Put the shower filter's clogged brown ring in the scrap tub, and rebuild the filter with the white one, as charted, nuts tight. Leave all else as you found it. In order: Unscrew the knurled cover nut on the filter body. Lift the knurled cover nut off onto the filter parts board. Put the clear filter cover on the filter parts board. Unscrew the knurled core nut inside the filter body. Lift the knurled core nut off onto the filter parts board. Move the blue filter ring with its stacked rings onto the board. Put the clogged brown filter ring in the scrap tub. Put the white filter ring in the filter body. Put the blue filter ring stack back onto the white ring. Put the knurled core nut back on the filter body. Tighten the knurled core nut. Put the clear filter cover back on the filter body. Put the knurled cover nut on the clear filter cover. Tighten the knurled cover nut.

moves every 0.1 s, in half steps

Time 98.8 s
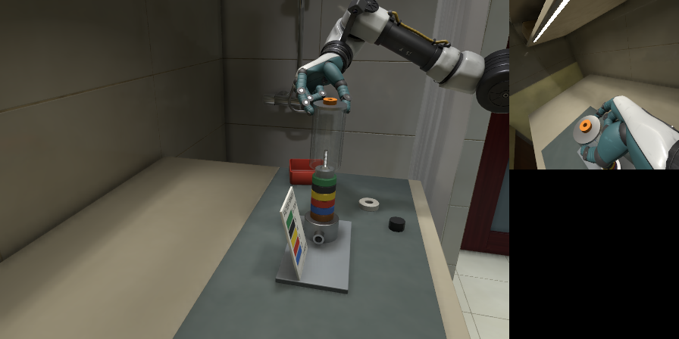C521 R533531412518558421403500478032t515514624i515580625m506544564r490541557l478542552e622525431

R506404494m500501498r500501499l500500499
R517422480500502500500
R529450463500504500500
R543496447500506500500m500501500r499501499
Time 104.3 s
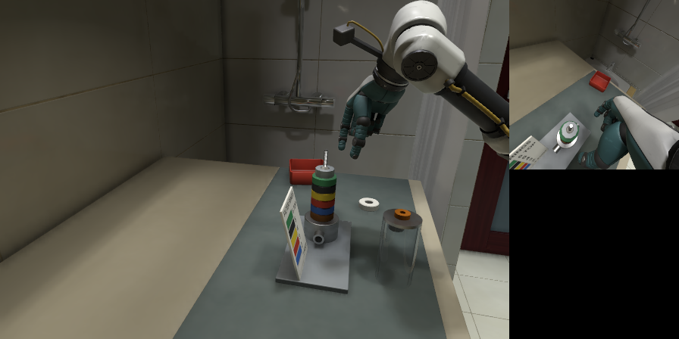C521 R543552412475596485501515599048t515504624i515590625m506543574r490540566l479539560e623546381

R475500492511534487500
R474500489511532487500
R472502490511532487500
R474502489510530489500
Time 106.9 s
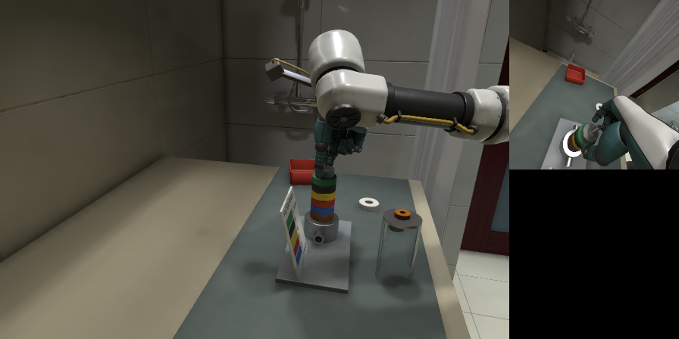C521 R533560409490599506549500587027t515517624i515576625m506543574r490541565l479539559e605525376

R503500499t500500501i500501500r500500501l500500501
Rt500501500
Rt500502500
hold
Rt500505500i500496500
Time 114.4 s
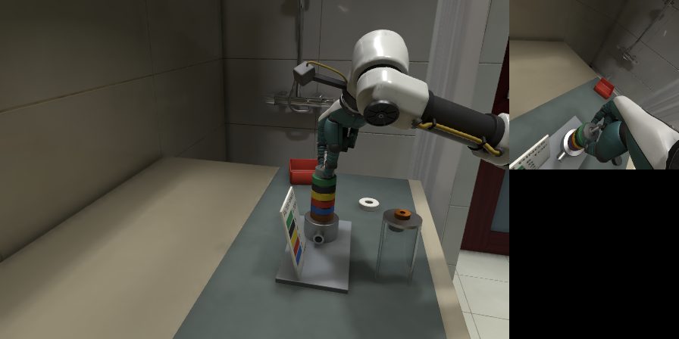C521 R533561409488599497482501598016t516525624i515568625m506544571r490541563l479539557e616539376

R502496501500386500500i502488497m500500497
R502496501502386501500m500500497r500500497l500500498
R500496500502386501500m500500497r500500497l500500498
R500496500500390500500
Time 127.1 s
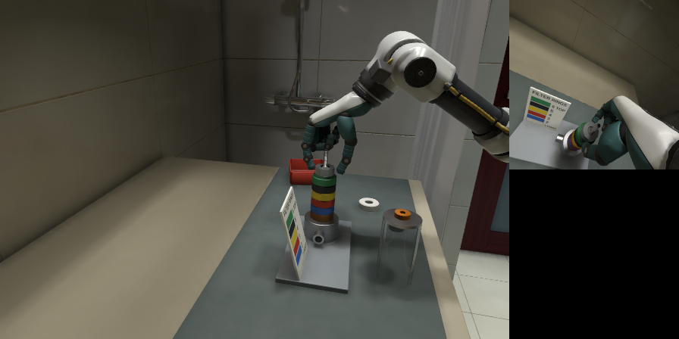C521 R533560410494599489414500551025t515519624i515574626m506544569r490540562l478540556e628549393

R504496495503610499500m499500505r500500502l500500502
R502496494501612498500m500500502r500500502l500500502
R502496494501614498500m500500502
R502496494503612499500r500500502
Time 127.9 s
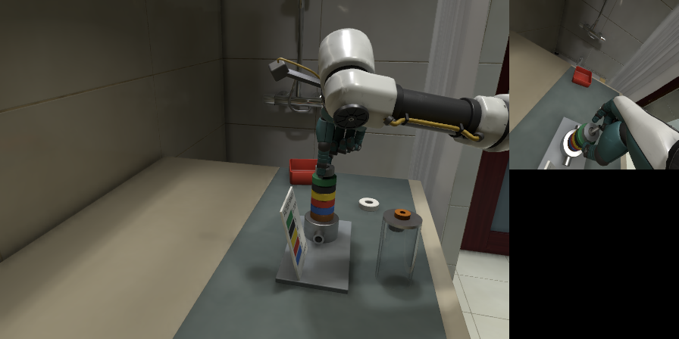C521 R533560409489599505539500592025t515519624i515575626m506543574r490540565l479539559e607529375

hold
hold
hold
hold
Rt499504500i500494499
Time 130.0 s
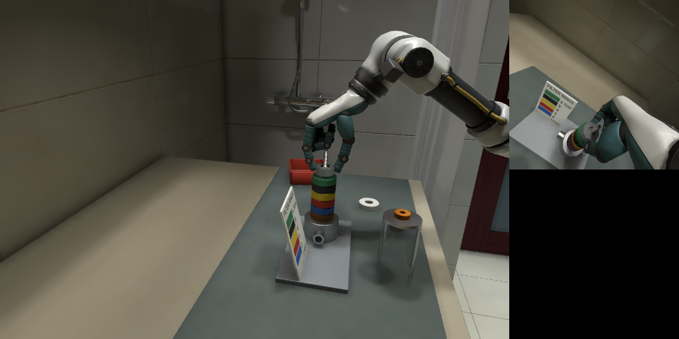C521 R533560409499599489400500509016t516525624i515568625m506544566r490540559l479540553e627547401

R501494498498388499500
R501494498499388497500
R501492498499388497500m500501499r500501499l500501499
R503492499498400499500
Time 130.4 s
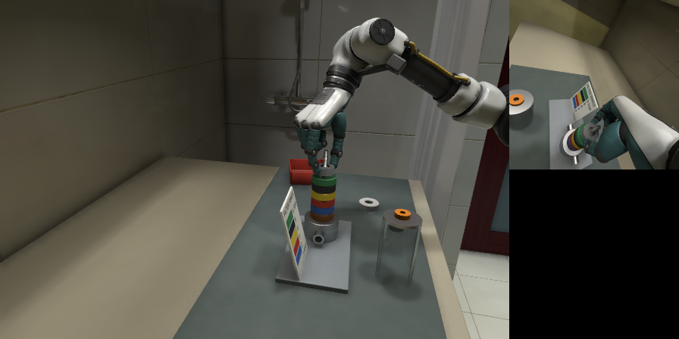C521 R532559409508599492425501434016t515525624i515568625m506544564r490541557l479541552e618535412

R503492499498416499500
R503490499500428500500m500501499r499501499
R503490499500444500500
R504490499500472500500
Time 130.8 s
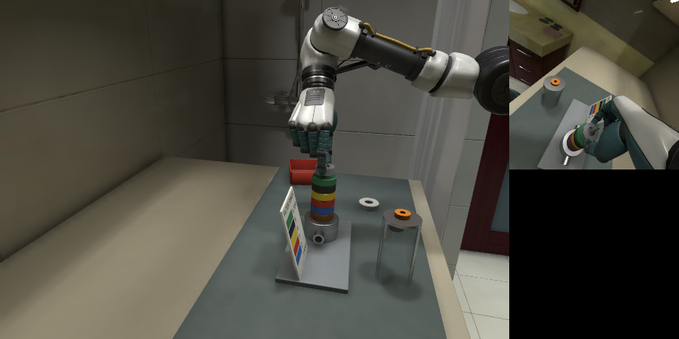C521 R532559409511599496469500405017t516525624i515568625m506545563r490542556l478542551e606520409

R504490499500492500500
hold
hold
R505496497
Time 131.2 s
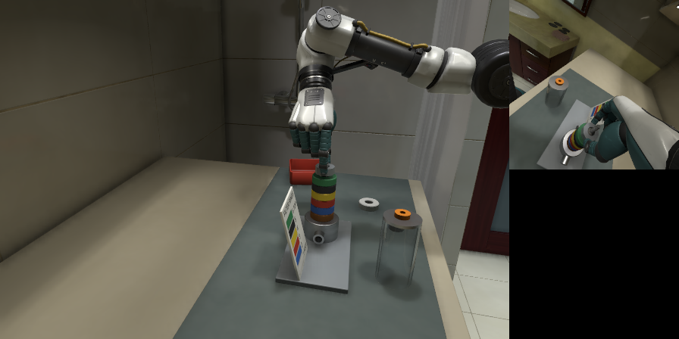C521 R532559409511599497473500404016t515525624i515568625m506545562r490542556l478542551e605518409

hold
hold
hold
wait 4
R503494499t500506499i501491498r500501500
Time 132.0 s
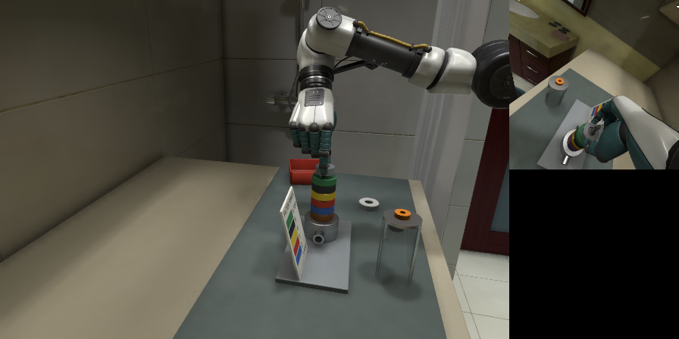C521 R533559409511599497472500404016t515525624i515568625m506545562r490542556l478542551e605519409

R503492499500506500500t500502500i500497500
R502492501500530500500t500499500i500501500r500499500
R504492501500554500500t500497500i500504500r500499500
R506494500500568500500t500495500i500506500m500500501
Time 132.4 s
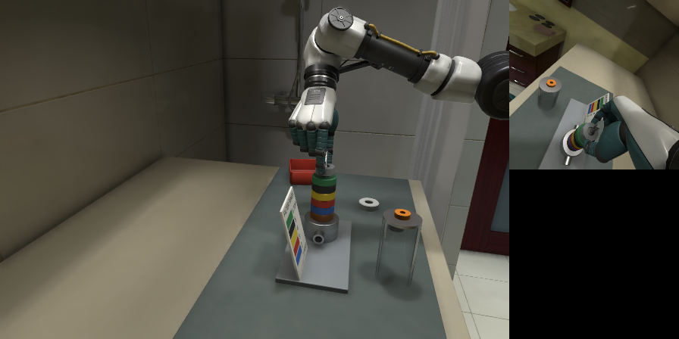C521 R532559409511599494453500412019t515524624i515571626m506545562r490541556l478542551e610526411

R504496499500582500500t500495500i500505500m500499505r500498503l500498504
R503498499500598500500m500499506r500499506l500499503
R503498497500608500500m500500506r500499505l501498506
R504498493500612500500m500500506r500500503l501499504
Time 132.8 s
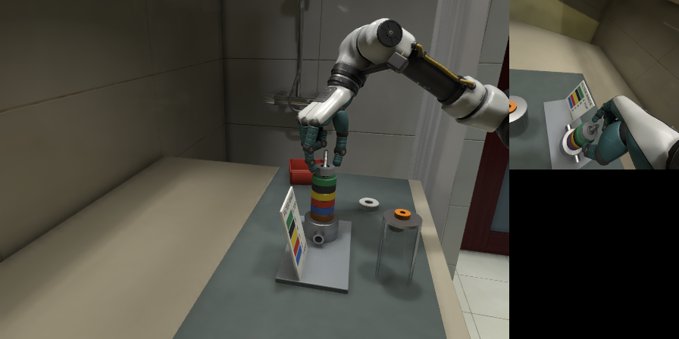C521 R533559410505599489408500461026t515519624i515575626m506544568r490540561l478540555e624541411

R504498495500614500500m500500505r500500502l501499504
R503498497502612501500i500499500m500499504r500500502
R505500497502612501500r500500502l500500502
R504500495501612498500r500500502
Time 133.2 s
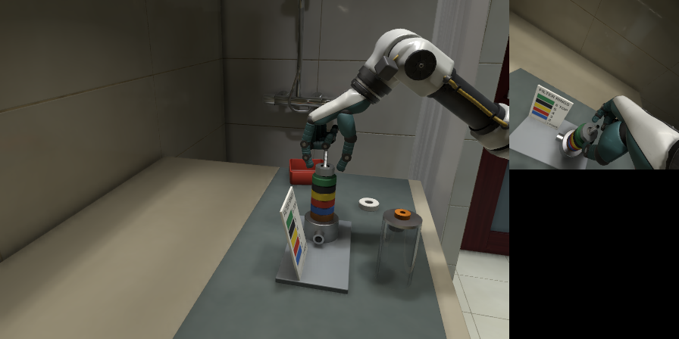C521 R533559410494599489409500541025t515519624i515575626m506544573r490540564l479539559e627549393

R504498495501610498500m500500501r500500502
R502498494501612498500
R502500494501612498500
R502498494501612496500
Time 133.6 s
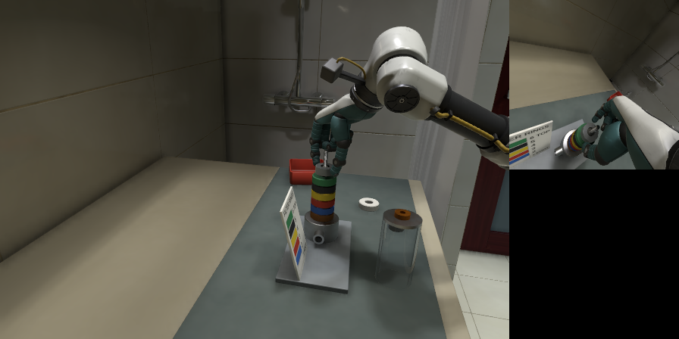C521 R533559409488599495467501595025t515519624i515575626m506544574r490540566l478539560e620543378

R502496494503608497500
R502496494503602499500
R504496495502578501500
R503494497500538500500
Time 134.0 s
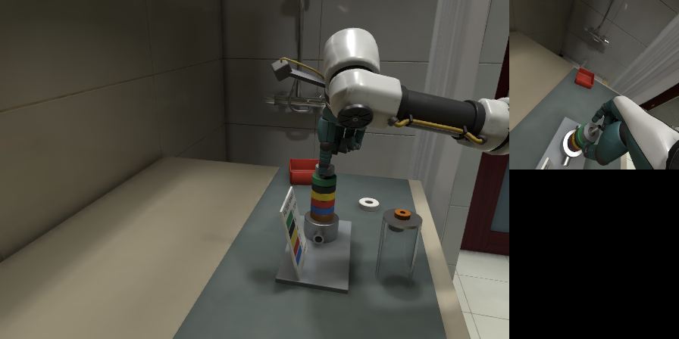C521 R533560409489599505537500593025t515519624i515575626m506544574r490540566l478539560e607529375

hold
hold
R503496497500500500500
hold
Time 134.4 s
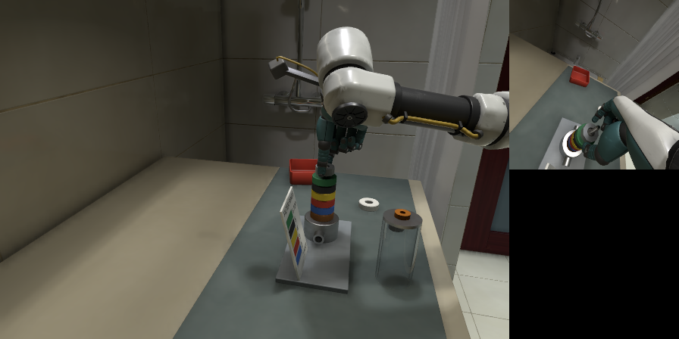C521 R533559409489599505541500591025t515519624i515575626m506544574r490540566l478539560e606527375

hold
Rt500505500i500494500
R503498499
Ri500493499
Rt500504500i500493499
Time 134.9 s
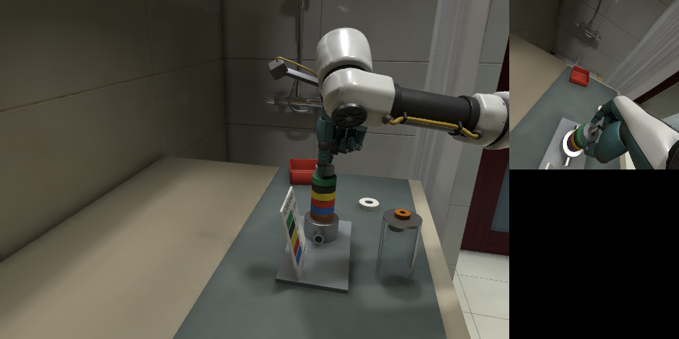C521 R533559409489599505541500591018t515523624i515569626m506544574r490540566l478539560e606527375

R503496499500498500500t500499500i500494500
R503496499500492500500t500503499i500497499
R503496499500460500500t501507498i501493498m500500498r500501498l501500498
R501496498500424500500t501513497i501490497m500500497r500500497
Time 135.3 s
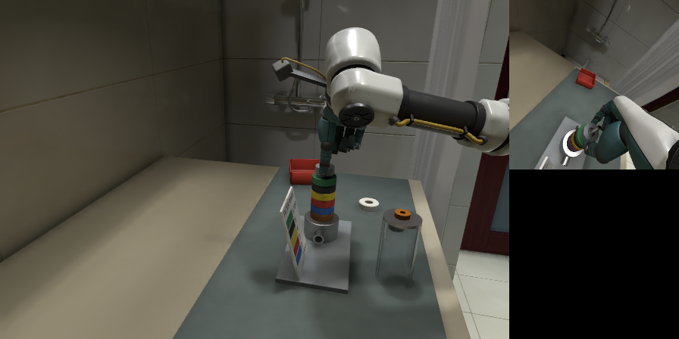C521 R533560409489599502522500598017t515524624i515567625m506544573r490540565l479539559e609531375

R503496499500400500500t501511498l501501497
R502496501499390502500i501489497m500500497r500500497
R502496501500386500500t500510498i502488497m500500497r500500497l501500497
R502496501500386500500m500500497l500500498
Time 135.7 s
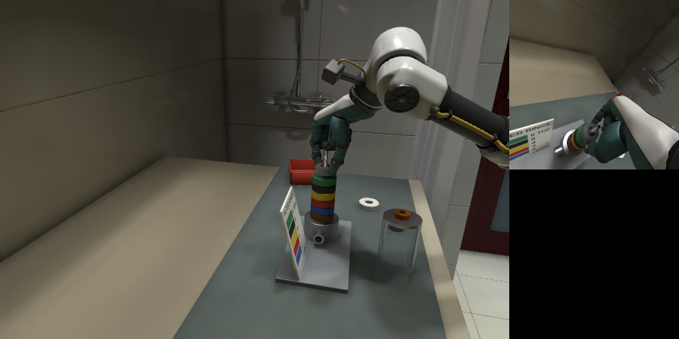C521 R533560409491599493445501584016t516525624i515567625m506544569r490540561l479540556e622545379

R502496501500388500500t499510498m500500497r500500497l500500498
R501496498499388502500m500500497l500500498
R501494498500388500500
R501494498500392500500m500500497r500501498l500501498
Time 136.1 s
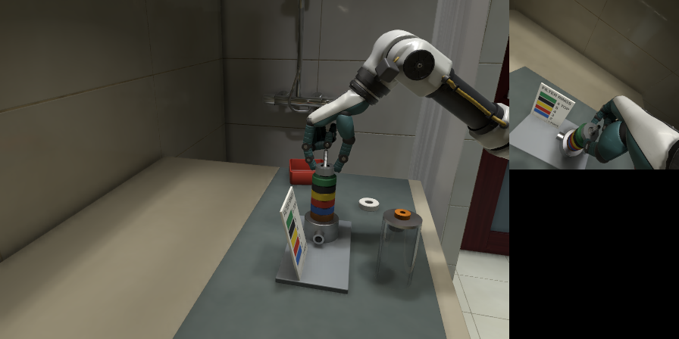C521 R533559409498599489402500518016t516525624i515568625m506544566r490540559l479540553e627548396

R501494498498392499500
R501492498498388499500
R503492499498388499500m500501498r500501499l500501499
R503490499498388499500
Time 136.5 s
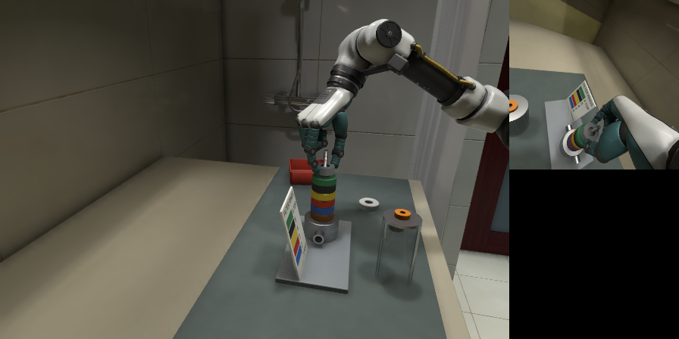C521 R533559409507599491419500441016t515525624i515568625m507544564r490541557l478541552e622539411

R503490499498410499500
R503488499498452499500r499501499
hold
R504490499
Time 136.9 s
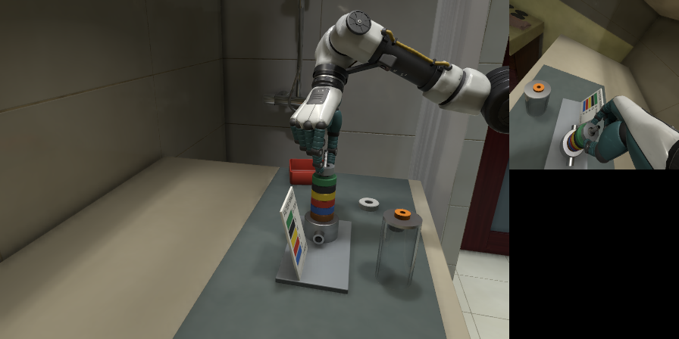C521 R533559409510599493441500419016t515525624i515568625m506545563r490542556l478542552e614530412

hold
R503496497
hold
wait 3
R503496497
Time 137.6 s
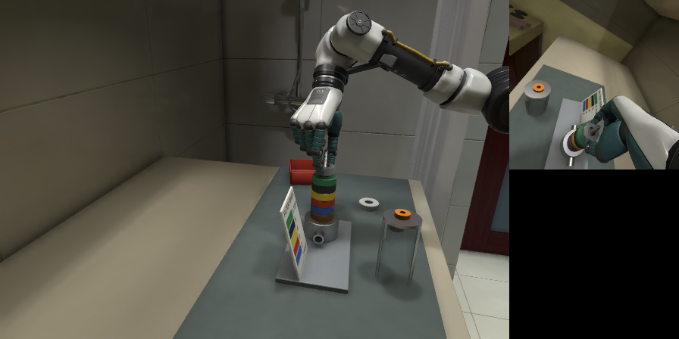C521 R533559409510599493441500420016t515525624i515568625m506545563r490542556l478542552e614530412

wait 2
R503492499t500507498i501491498
R504490501500506500500t500502500i500497500
R504492501500542500500t500499500i500501500
R504492501502582501500t500497500i500503500
R506494500502604501500t500495500i500505500
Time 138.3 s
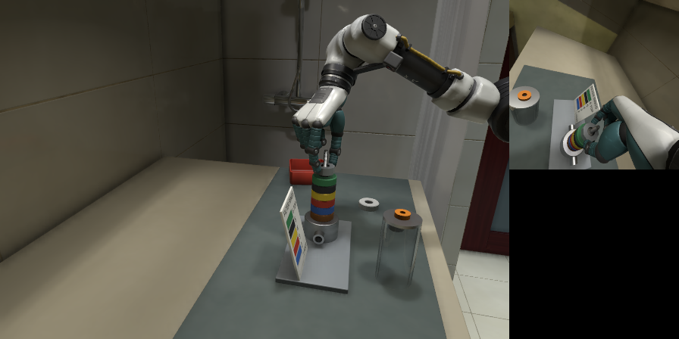C521 R533559409508599491419501441019t514523624i515570626m506545563r490542556l478542552e620537412

R507496498500610500500i500506500m500499505r500500503l500500502
R505500497500612500500i500505499m500498507r500499504l501498505
R501500496500610500500m500498508r500498507l500499503
R502500494500608500500i500500499m500500506l501497504
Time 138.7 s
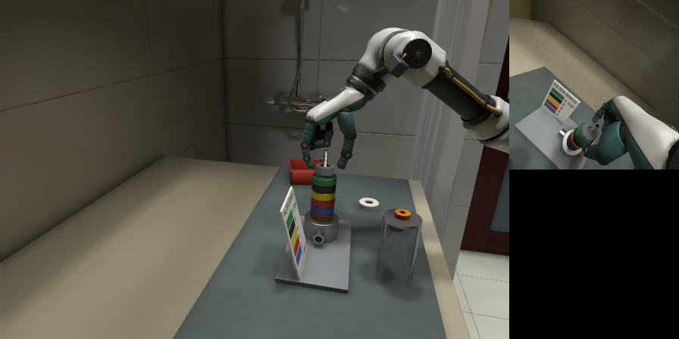C521 R533558410498599488401500516025t514519624i515576625m506543569r490541560l478540555e627548400

R504500495500610500500i500499500m500501504r500500504l501498503
R504500495503610499500t501500500m500501503r500500502l501499504
R504500495503612497500r500500502l501500502
R504500495501614498500r500500502
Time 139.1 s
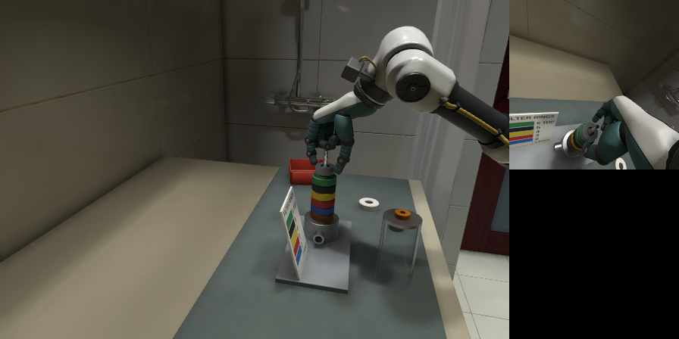C521 R533559410490599493443500582026t515519624i515575625m506544574r490540565l479539559e623546381

R502500494501614498500
R500498494501610498500
R502496494501606498500
R504496495501588498500l500500501
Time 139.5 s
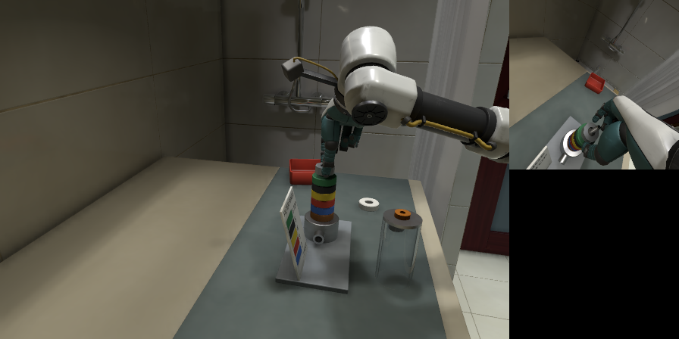C521 R533559409488599502521500598026t515519624i515575625m507544574r490540566l479539559e611533375

R503496497503546499500
R504496499500514500500
hold
hold
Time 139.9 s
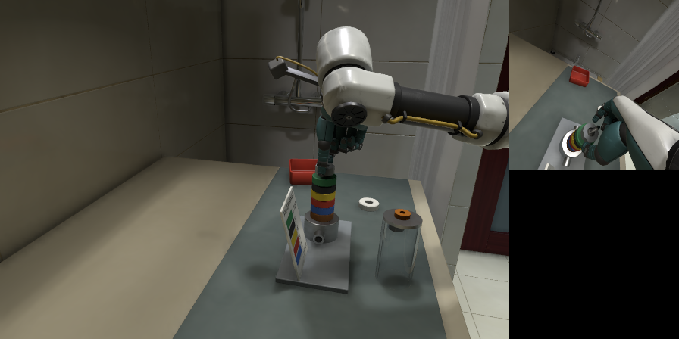C521 R533559409489599505541500591026t515519624i515575625m507544574r490540566l479539560e607528375

R501496496
Rt500503500i500498500
Rt500505500i500496500
hold
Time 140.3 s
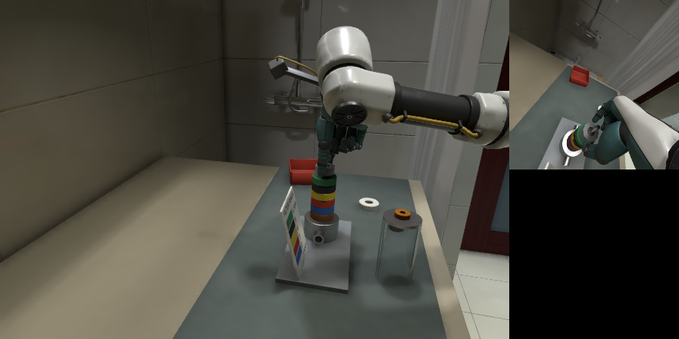C521 R533559409489599505540500591023t515521624i515574625m507544574r490540566l479539560e606527375

Rt500504500i500496500
Rt500499500i500496500
hold
R503498499500496500500t500502500i500499500
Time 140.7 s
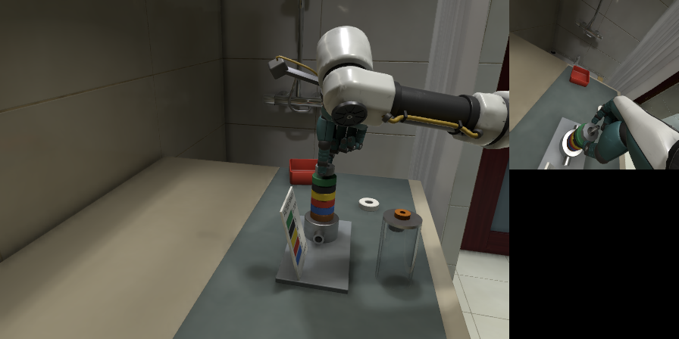C521 R533559409489599504540500592021t515521625i515570625m507544574r490540566l479539560e606527375

R503498499500466500500t500507499i500496499m500500499r500500499l500501499
R501496498500428500500t500512498i501492498m500500497r500500497l501500497
R503496499500404500500t500512498i501490498
R502496501501392503500t500511498i502489498m500500497r500500497l501501497
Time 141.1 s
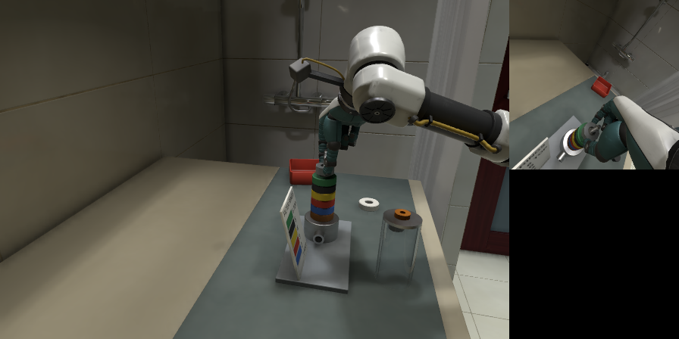C521 R533559409489599498487501599016t516525624i515570625m507544571r490540564l479539557e615538376

R501496503501388503500m500500497r500500497l501501497
R499496502500386500500i502488498m500500497
R500496500500388500500m500500497r500500497l500500498
R498496499500390500500t500511497m500500497r500500497l500500498
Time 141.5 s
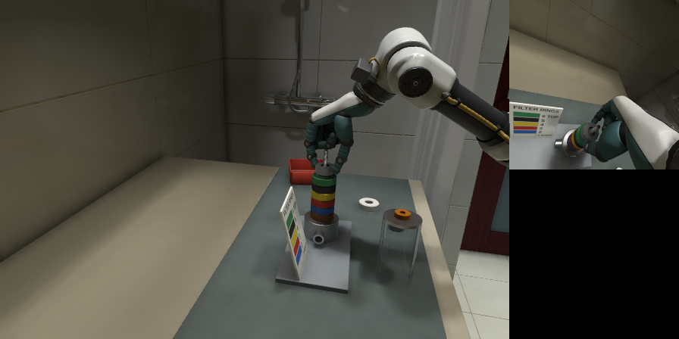C521 R533559409493599490419500558016t516525625i515569625m507544568r490540560l479540554e625548386

R498496499500392500500
R499496497500390500500i501490497m500500497r500501497l500501498
R499494497498388499500
R499492497498390499500
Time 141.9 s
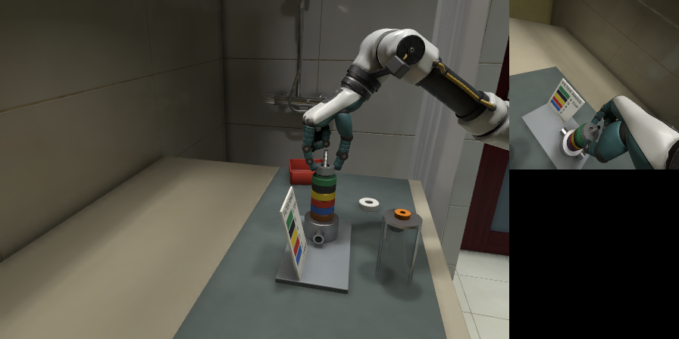C521 R533559409503599489402501482017t516524624i515568625m507544565r490541557l478541552e626545405

R499492497498388499500m500501498r500501499l500501499
R501490498498388499500
R501488496497402501500
R501488496497444501500r500501499
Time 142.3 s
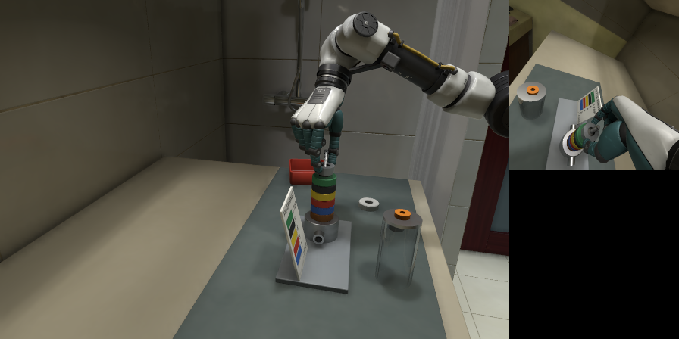C521 R532559409509599493438500421017t516524624i515568625m507545563r490542557l478541551e615532412

hold
hold
R505496497500500500500
hold
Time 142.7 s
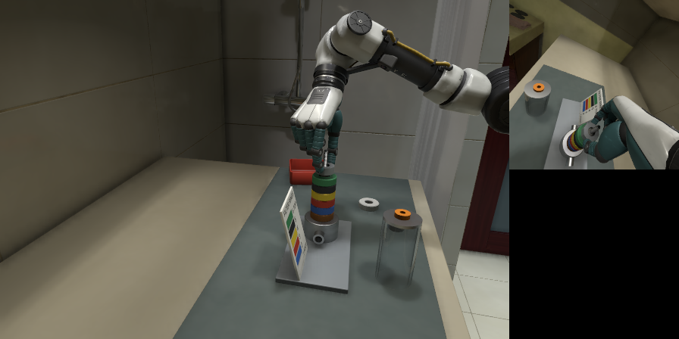C521 R533559409509599493441500419017t516524624i515568625m507545563r490543556l478541551e614530412

hold
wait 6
R503492499t499507499i501494499
R501490498500508500500t500501500i500499500
R501490498500542500500t500498500i500502500
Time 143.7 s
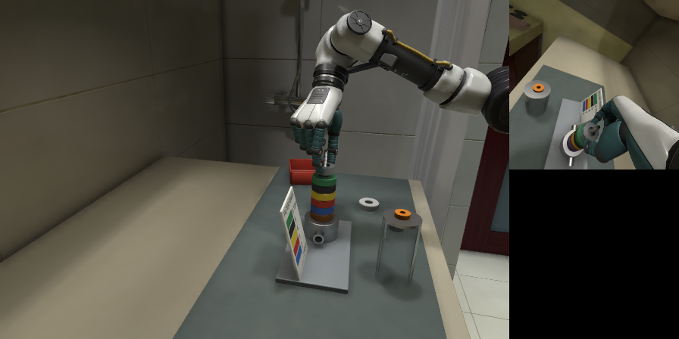C521 R532559409510599493439500420018t515524625i515569625m507545563r490543556l478541551e614531412

R503492499500580500500t500497500i500504500
R506494500502604501500t500497500i500504500
R507498498500612500500
R503500497500612500500t500498500m500499504r500498502l500499502
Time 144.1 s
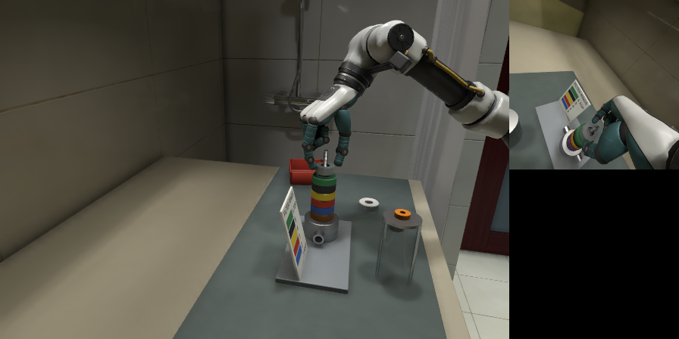C521 R533558409503599488403500476024t515520625i515573625m507545563r490543556l478541551e625543408

R501500496500610500500i500501500m500499506r500499504l500499503
R504500495501610498500i500501500l501497504
R506502496501608498500i500502500m500500506r500499507l501499505
R504502495503612499500i500501500m500500506r500499505
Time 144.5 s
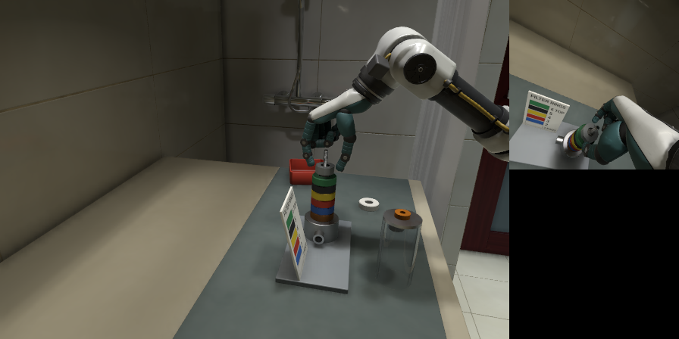C521 R533558409493599488416500554025t515519625i515574625m507544569r490541561l479539555e626548389

R504500495503612499500r500499505l500500503
R504498495501612496500l500500502
R502500494501614496500
R502498494503612499500l500500501
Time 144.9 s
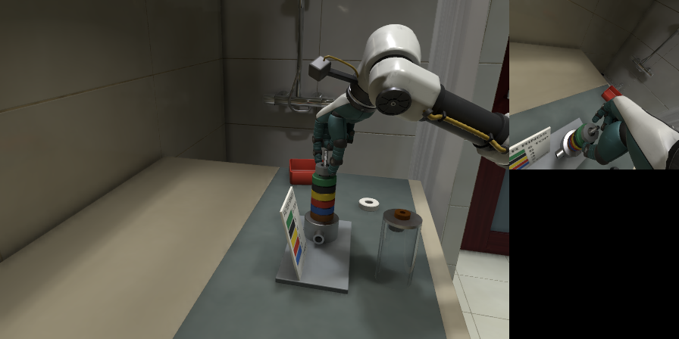C521 R533559409488599497482501598025t515519625i515575625m507544574r490540566l479539559e617541376

R502498494503604499500
R503496497501584498500
R505496497501548498500
R505496497500516500500
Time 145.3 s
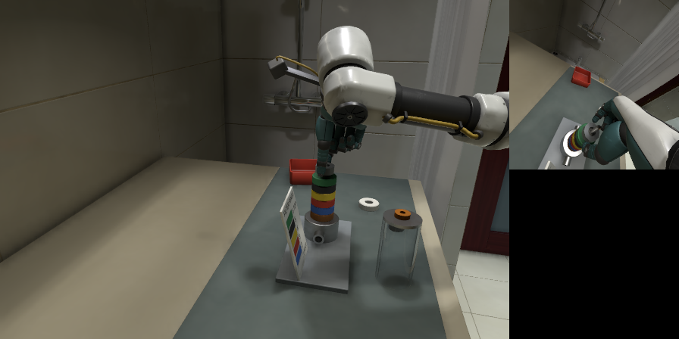C521 R533559409489599505540500592025t515519625i515575625m507544574r490540566l478539559e606527375

hold
hold
hold
R501496498t500504500i500497500
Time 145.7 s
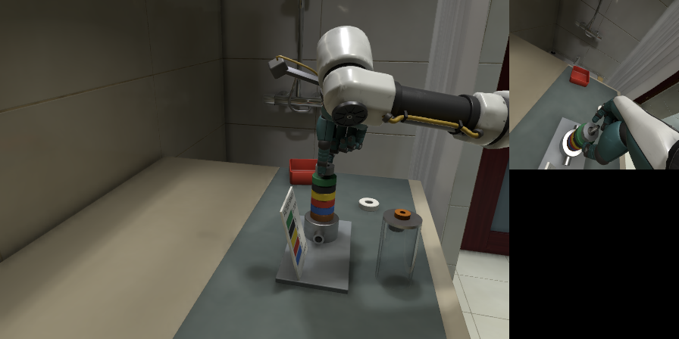C521 R533559409489599505540500591025t515519625i515575625m507544574r490540566l478539559e606527375

R501496498t500505500i500496500
Rt500505500i500496500
Rt500505500i500496500
Rt500504500i500496500
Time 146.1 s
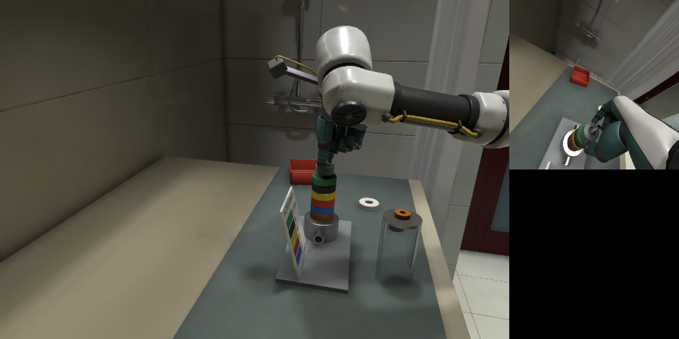C521 R533559409489599505540500592018t515524625i515571625m507544574r490540566l478539559e606527375

R503496499500492500500t500500499i500496500
R503496499500460500500t500503499i500498499
R503498499500426500500t500508498i501494498m500500498r500500498l501500499
R503496499500404500500t501512498i502490498m500500497r500500497l501500497
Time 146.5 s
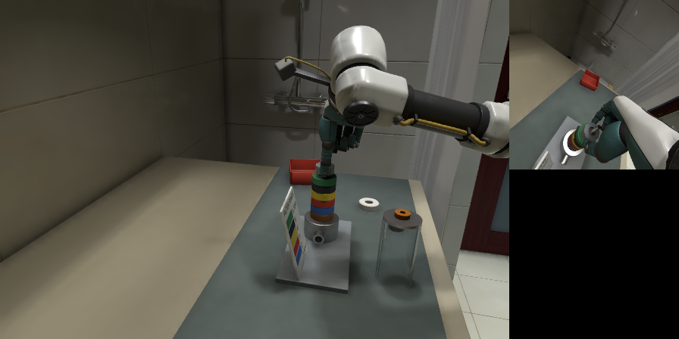C521 R533559409489599501514501599017t515525624i515570625m507544574r490540566l479539559e612534375

R502496501499394502500i502489498
R501496503501388503500m500500497r500500497
R501496503502386501500m500500497r500500497l501500498
R500496500502388501500m500500497l501501498
